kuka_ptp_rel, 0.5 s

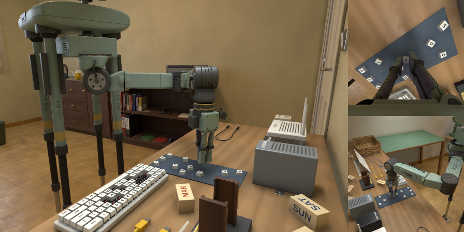R joints -65 88 84 102 -89 -96 65, 719 121 769, 0 0 -100, 98 -21 0, 15. Torso joints 566. Base. Camera 1181 -395 1061, -74 63 -23, 65 76 0

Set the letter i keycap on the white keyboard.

PTP_REL {A1 10.44, A2 1.77, A3 -2.79, A4 1.95, A5 -2.43, A6 -2.21, A7 6.52}
GRIP(10.3)
SET_torso({t1 2.6})
